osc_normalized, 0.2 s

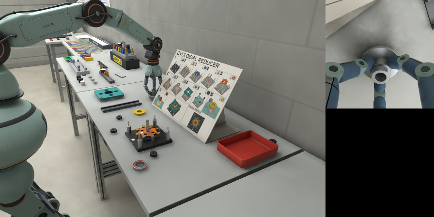R 672 -13 838, 0 -1 -100, -27 96 -1, 23, tips 0 -18 146, 17 10 146, -18 10 146. Base. Camera -131 -946 1305, 62 67 -42, 73 -68 0

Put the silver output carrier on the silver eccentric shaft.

[0.000, 0.000, 0.089, 0.000, 0.000, 0.000, 0.89, 0.000, 0.000, 0.000, 0.000, 0.000, 0.000, 0.000, 0.000, 0.000, 0.000, 0.000, 0.000]
